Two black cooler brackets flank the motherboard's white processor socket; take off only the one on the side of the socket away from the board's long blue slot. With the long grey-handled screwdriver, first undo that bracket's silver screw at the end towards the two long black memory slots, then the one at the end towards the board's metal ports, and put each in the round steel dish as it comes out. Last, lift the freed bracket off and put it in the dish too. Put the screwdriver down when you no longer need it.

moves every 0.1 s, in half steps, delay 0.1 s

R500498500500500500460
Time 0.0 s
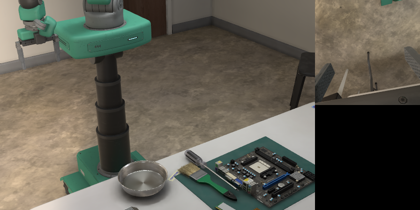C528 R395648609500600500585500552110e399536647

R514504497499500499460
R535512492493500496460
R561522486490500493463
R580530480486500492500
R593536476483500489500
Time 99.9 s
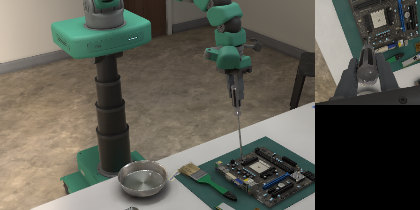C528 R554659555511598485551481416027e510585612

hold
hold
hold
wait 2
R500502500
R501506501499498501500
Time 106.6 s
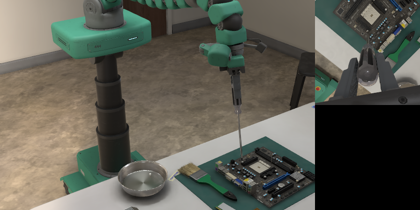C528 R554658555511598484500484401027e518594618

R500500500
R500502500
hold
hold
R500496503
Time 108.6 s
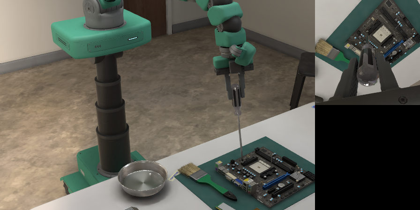C528 R554659555511598484599491514027e515585616

R500486503507544493500
R503490503510592484500
R501492501512614481500
R503496503512616481500
R503496500511614483500
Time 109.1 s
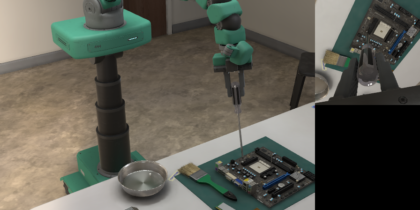C528 R554657556512598485593484467027e516587618

R501498501512610484500
R500494500512600484500
R500498500511588486500
R500496500508568489500
R500496500506548491500
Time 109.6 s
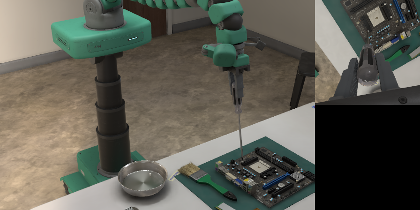C528 R555657555511598485523482404027e518594618

R500496500503526494500
R499494501501510499500
hold
hold
hold
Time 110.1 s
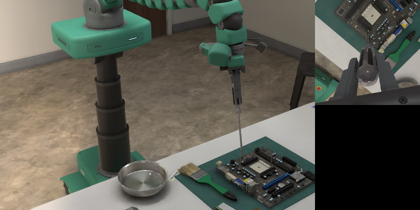C528 R555657555511598485500485401027e518595618

hold
R500498500
R499500499
R499502499
R499502499
R500502500
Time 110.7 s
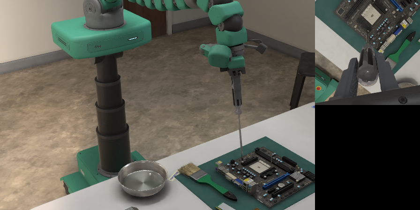C528 R555658555511598485500485401027e517595617

R500502500
hold
hold
R499500501499486501500
R499500501496464504500e501508501
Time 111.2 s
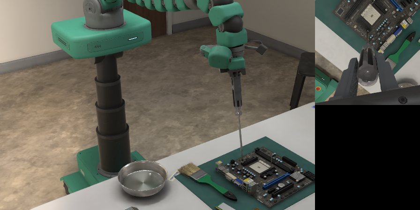C528 R555659554511598485501485401027e517596617

R499500501492430511500
R500500503488402516500
R500500503485388519500
R499500501486386520500
R496500501489400517500e497522497
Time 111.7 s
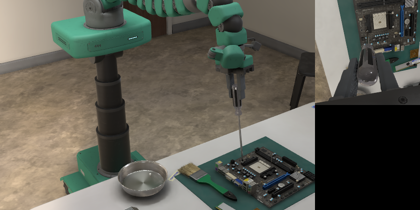C528 R554659555510598484572482433027e518600617

R499500501490414513500e499510501
R499500501490420513500e503504506
R497500500492422514500e500504500
R496500499492422511500e499496501
R497500500490422513500
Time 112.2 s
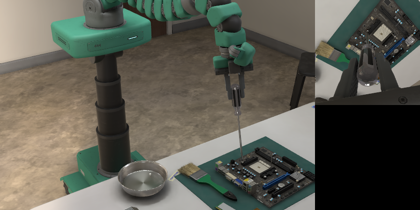C528 R554659555511598484599490506027e517604617

R497500500490422513500e496510496
R500500500492420514500e503498497
R497500500490418513500e501498499
R497500500490420513500e499502501
R499500499492422514500
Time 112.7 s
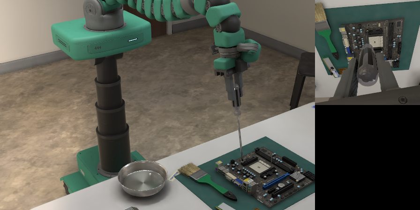C528 R553659555512598484569503573027e516604617

R500500497492420514500e500498494
R499500499490418513500e499504499
R501500501489418514500e506496503
R500500500490418516500
R500500500490416516500e500504497
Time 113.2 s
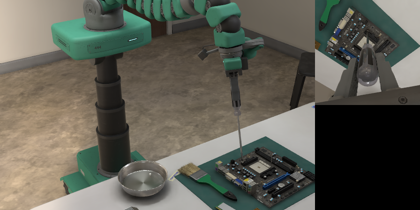C528 R553659554512598484500516599027e516603616

R501498499490416516500e500494497
R499500499490418513500e500492500
R501500499490420513500e500500500
R503500500489420514500e503510497
R503498500490418516500e506496500
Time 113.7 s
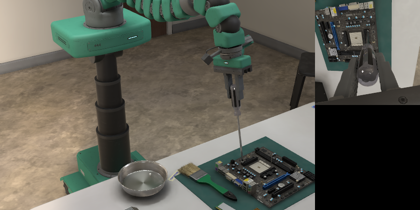C528 R554659554511598485430519568027e516604615

R500500500490418513500
R501498499489416514500
R500500500489414514500e500504500
R503500500489414514500
R503494503492438511500
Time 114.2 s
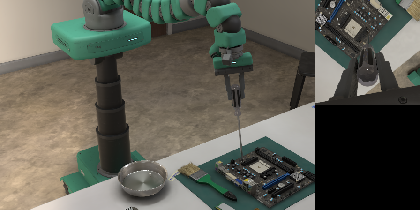C528 R554659554511598484401511496027e515604614

R499488501e499492501
R497486503503528494500e506474511
R497486503507582487500e510456515
R496494501511610483500e509456514
R499488501511616480500
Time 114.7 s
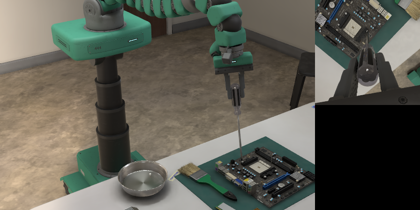C528 R554658554511598484402513516027e517600616

R496488501512618479500
R496496501514618480500
R497498503514616480500
R497498503514616480500
R497496503512618479500
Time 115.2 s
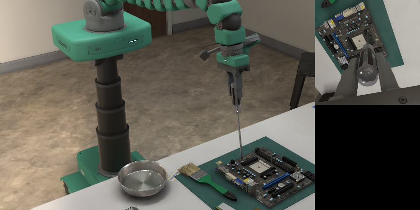C528 R553657554511598485472518594027e517595617

R500496503511618480500
R501496504512618481500
R499496504514618480500
R500496503512616479500
R501494504511614480500
